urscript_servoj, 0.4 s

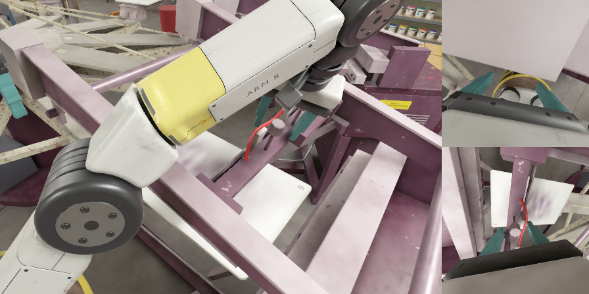R joints 16 31 -28 29 34 111 140, 615 -381 1348, 29 29 -91, -28 94 21, 60. L joints -7 -11 6 92 -8 101 12, 377 155 1323, 0 0 -100, 0 -100 0, 110. Camera 207 -515 1642, 65 41 -65, 55 -83 3
servoj([0.2870, 0.5425, -0.4894, 0.5020, 0.5857, 1.9367, 2.4448]) # right
rq_move(116) # right
servoj([-0.1253, -0.1864, 0.1050, 1.6038, -0.1388, 1.7574, 0.2050]) # left
rq_move(0) # left

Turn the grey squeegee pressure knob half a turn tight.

servoj([0.4369, 0.5580, -0.1213, 0.3495, 0.3735, 2.0089, 2.5344]) # right
servoj([-0.1255, -0.1877, 0.1052, 1.6045, -0.1387, 1.7576, 0.2050]) # left
